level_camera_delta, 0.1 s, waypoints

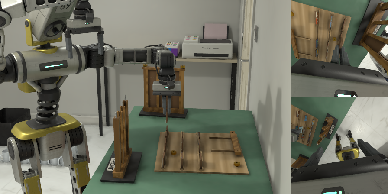R -216 273 1400, 0 100 0, -81 0 -58, 110. L 80 543 1531, 0 100 -1, -99 0 10, 5. Base. Camera 762, 0 30 95, 100 1 0

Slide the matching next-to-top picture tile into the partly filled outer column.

R500499500 L422442498501499500501 B500500499
